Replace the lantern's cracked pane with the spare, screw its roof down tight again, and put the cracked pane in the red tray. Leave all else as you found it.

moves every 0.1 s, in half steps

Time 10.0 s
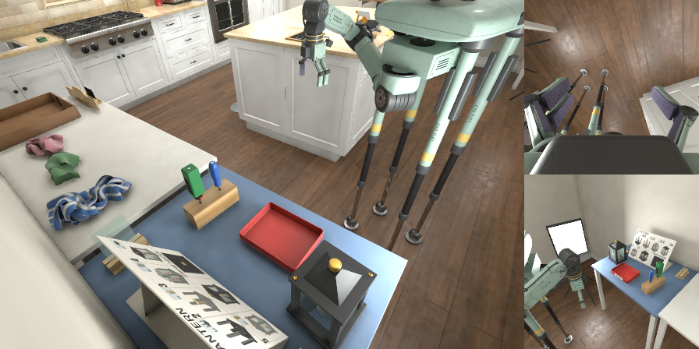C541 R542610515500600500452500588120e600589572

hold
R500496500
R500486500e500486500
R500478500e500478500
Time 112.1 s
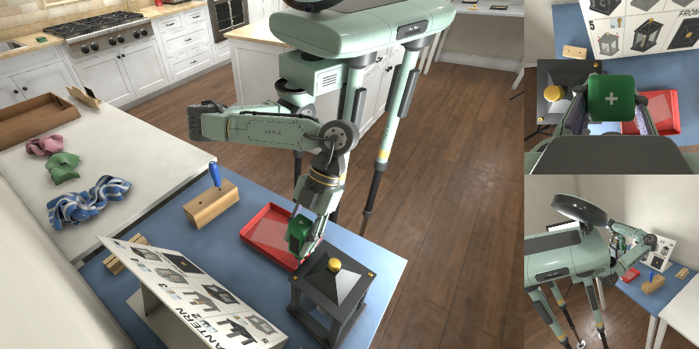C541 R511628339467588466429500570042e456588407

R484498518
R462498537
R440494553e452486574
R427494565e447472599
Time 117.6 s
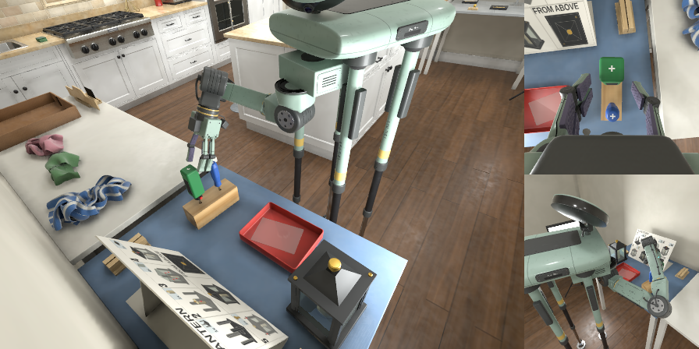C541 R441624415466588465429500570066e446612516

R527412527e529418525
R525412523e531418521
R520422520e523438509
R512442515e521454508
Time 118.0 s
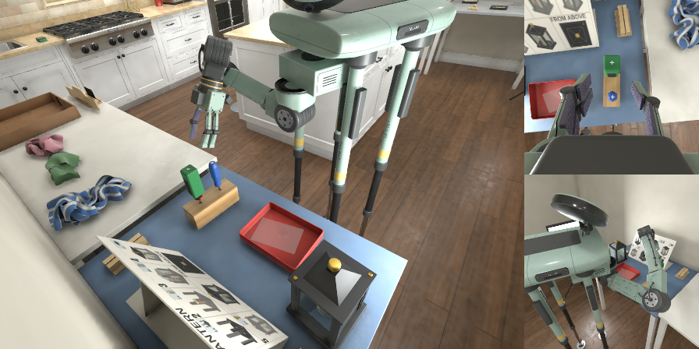C541 R446607420466588466429500570066e452597519

R505468507e517470508
hold
hold
hold
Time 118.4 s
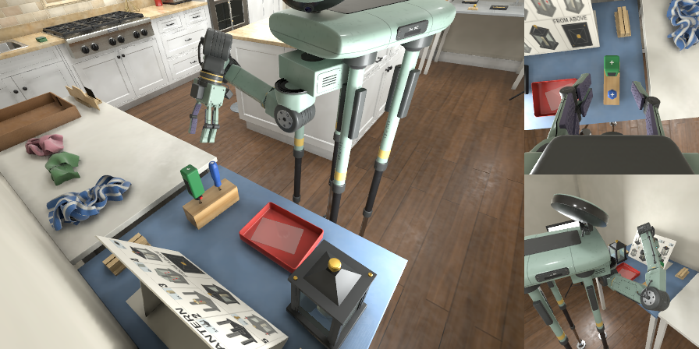C541 R446604420467588466429500570066e454593520

hold
hold
hold
hold
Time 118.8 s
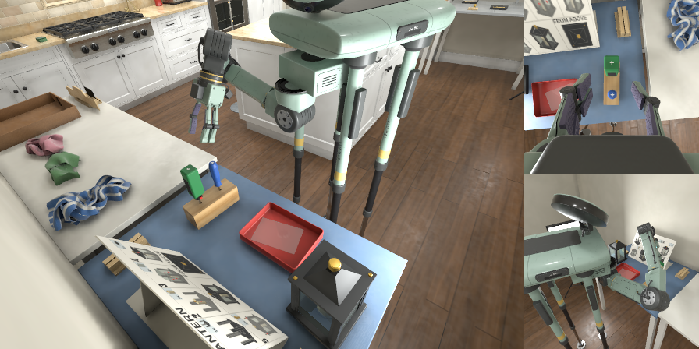C541 R446604420467588466429500570066e454593520

hold
hold
hold
hold
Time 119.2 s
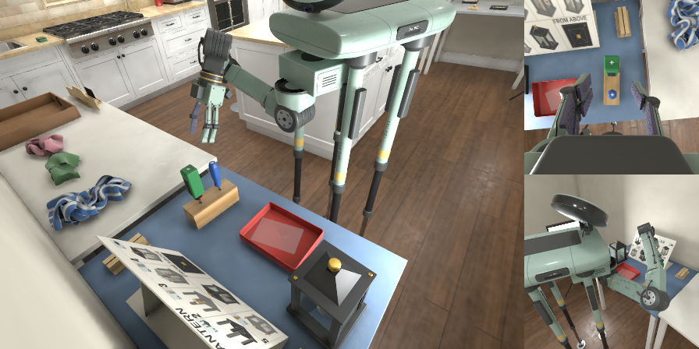C541 R446604420467588466429500570066e454593520

done
